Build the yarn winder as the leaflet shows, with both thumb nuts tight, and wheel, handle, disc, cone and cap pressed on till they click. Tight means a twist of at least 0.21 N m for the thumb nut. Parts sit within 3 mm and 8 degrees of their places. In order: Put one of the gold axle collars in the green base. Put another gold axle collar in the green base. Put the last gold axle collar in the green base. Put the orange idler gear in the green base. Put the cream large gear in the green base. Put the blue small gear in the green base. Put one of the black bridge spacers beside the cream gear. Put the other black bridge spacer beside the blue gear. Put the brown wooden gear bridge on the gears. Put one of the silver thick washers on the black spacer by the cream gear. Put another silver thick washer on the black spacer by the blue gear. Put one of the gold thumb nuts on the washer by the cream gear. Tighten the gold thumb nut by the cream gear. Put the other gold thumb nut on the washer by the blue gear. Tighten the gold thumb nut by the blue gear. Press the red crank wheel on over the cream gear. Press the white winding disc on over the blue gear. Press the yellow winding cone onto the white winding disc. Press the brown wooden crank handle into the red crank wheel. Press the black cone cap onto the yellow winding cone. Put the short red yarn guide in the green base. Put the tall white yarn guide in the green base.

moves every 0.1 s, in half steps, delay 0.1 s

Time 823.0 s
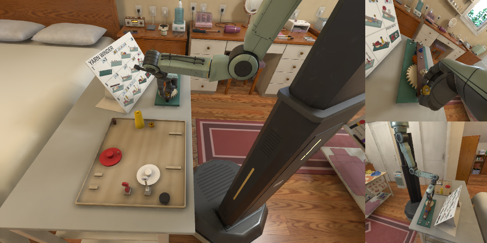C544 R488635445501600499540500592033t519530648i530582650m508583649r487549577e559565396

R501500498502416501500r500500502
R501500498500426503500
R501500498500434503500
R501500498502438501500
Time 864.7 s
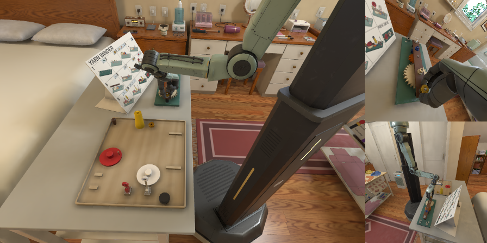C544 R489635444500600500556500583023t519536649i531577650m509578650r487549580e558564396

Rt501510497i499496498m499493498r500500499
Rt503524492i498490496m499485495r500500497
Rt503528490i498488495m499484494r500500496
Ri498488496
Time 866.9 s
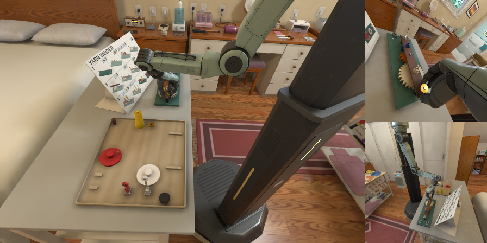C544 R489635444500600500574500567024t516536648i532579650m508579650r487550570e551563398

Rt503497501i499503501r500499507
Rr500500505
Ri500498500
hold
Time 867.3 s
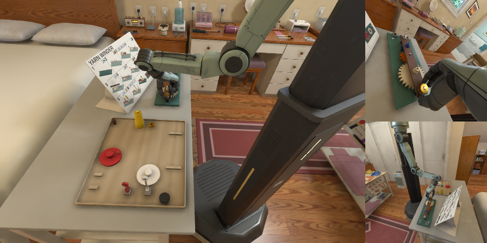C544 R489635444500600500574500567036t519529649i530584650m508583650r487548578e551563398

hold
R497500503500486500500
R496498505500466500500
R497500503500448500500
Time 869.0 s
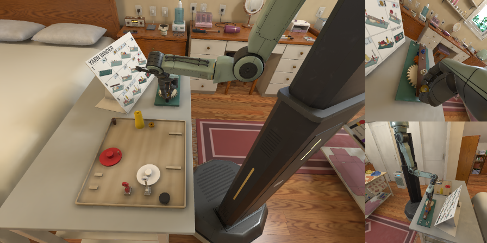C544 R489635444500600500540500592022t519536649i531576650m508578651r487549579e563566395

Rt503529489i498487495
R500500500500502500500t503528490r500500496
R502500501500516500500r500500497
R502500501500530500500r500500497
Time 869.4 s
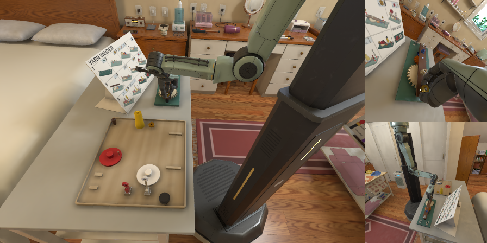C544 R489635444500600500541500591018t520538648i530574649m507576649r487549575e563566395

R503500500500534500500r500501497
R503500500498536499500t505531488i498487496m500485494r500501497
R504500498498536499500t507534486i497485495m500483493r500501497
R504498498500538500500t509538484i497483494m500481492r500501497
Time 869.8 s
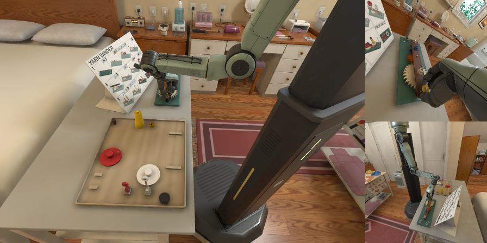C544 R488635444500600500564500576016t516539648i531573649m507576649r487550571e553563397

R505498497498538499500
R507500495498534499500t512537484r500501498
R507500495498522499500t514537484m499480491r500501499
hold
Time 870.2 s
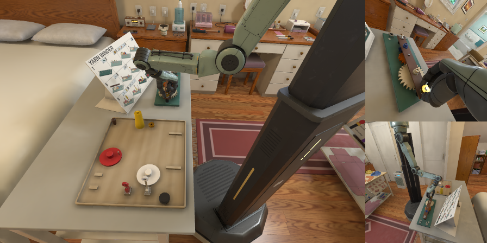C544 R488635445499600501580500560015t512541647i532572649m508577650r487551568e548562400

Rt516537484
hold
Rt514528489i497489495m499484493
Rt505510498i498496499m500494498
Rt500499500i500501500m500500501
Rm500501500
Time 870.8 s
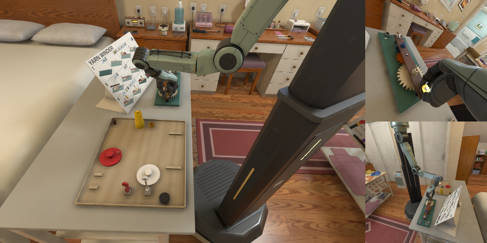C544 R488635445500600500582500557016t512540648i533572649m509578650r487551568e547561400

Rt500499500i499501500
Rm500501499
Rt500498500i499501500m500503500
Rt503492500i499505500m500506500r500499503
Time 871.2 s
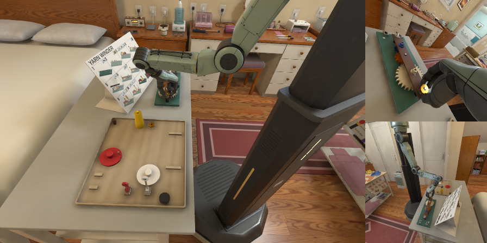C544 R489635444500600500583500556021t512537648i533576650m508579650r487551568e547561400

Rt506489500i499509500m500507500r500498507
Rt506492501i498509500m500504500r500497508
Rt504497501i499504500m500501500r500498508
Ri499500500m500498500
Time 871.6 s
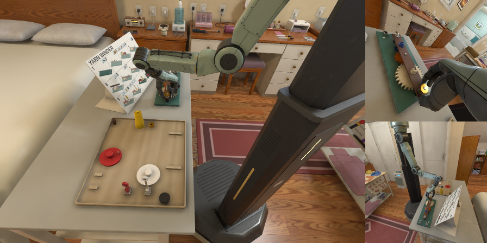C544 R489635444500600500583500556038t517528648i531585650m508585650r487548575e547561400

Rt501501500r500500503
Rt501501500
Rr500500501
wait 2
R500484500
R498468499
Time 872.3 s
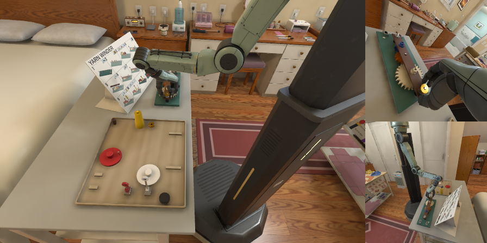C544 R489635444500600500583500557036t519529649i531584650m508584650r487548579e547561400

R492464491500494500500
R484470479500486500500
R476480470501480498500
R472490461501474498500
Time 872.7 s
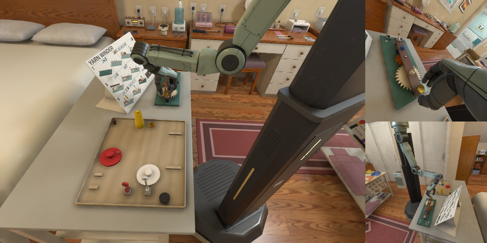C544 R487628442500600500579500561036t519529649i531584650m508584650r487548579e548562399

R469498453500470500500
R470502449499468502500
R472506446499466502500
R475508446500466500500
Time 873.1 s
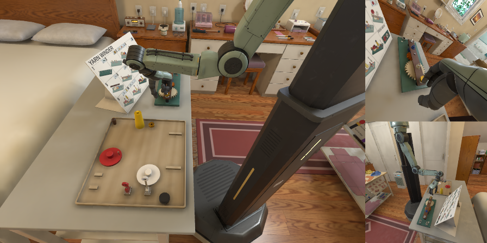C544 R480627432500600500564500577036t519529649i531584650m508583650r487548579e549562395

R478510445500466500500
R479512444499466502500
R483514442499466502500
R489516441499466502500
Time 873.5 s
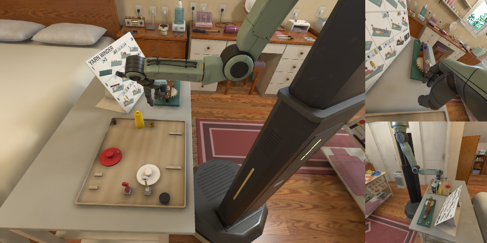C544 R475629419500600500541499591036t519529649i531584650m508583650r487548579e552563390

R492518441499468502500
R493520442499470502500
R497522451498474499500
R499522460498478499500
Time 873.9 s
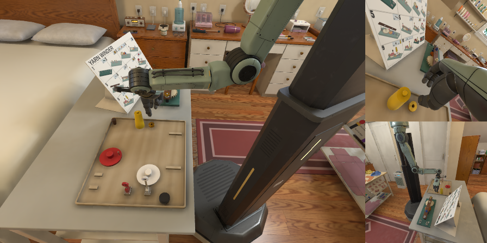C544 R473633406500600501517499598036t519529649i531584650m508583650r487548579e556564387

R499522470499484502500
R501520480499490502500
R503512490499494502500
hold
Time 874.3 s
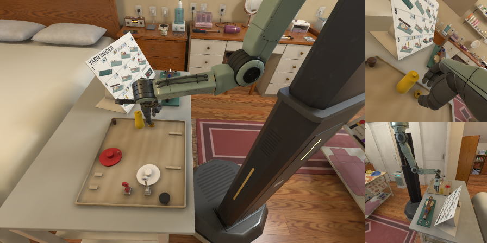C544 R473638399500600501505499600036t519529649i531584650m508583650r487548579e558565386

hold
hold
R499510502
R497522500
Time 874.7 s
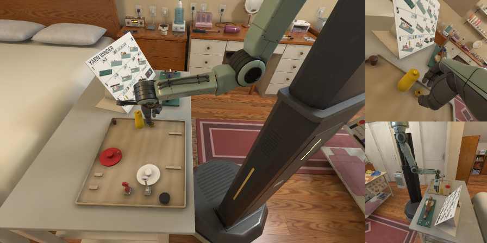C544 R473639399500600500503500600036t519529649i531584650m508583650r487548579e559565386

R498532499
R500536500
R500530500
R500520500
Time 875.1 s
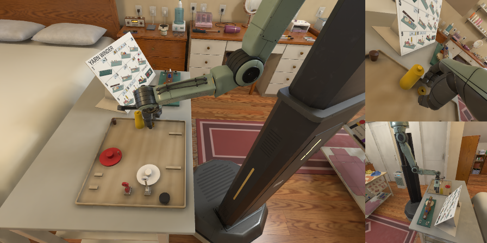C544 R473645399500600500503500600036t519529649i531584650m508583650r487548579e557564386

hold
hold
Rt500502500i500499500m500498500
Rt500506500i500496500m500495500
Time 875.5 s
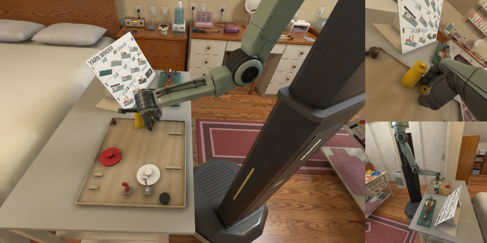C544 R473648399500600500504500600035t519529649i531584650m508583650r487548579e556564385

Ri500496500
Rt500505500i500496500m500495500
Rt500505500i500496500m500495500
Rt500505500i500496500m500495500
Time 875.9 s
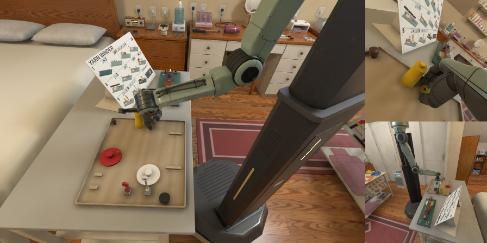C544 R473648399500600500504500600025t519535649i531579650m508578650r487548579e556564385

Rt500500499i500496500m500500499
R500502500i500495500m500501499
Rt500500499i500495500
Rt501506499i500499499m500497499
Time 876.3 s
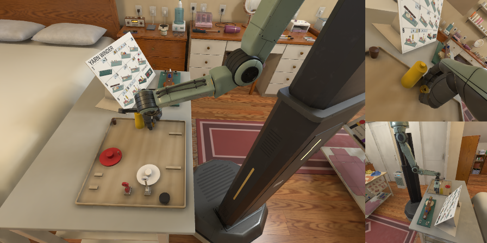C544 R473648399500600500504500600023t519534648i531575650m509578650r487548579e556564385

Rt502518496i499495498m499491498r500501497
Rt502520495i498494498m499491497r500500496
R500498500t502520494i498491497m499490496
R500492500t502521493i498490496m500489495r500500497
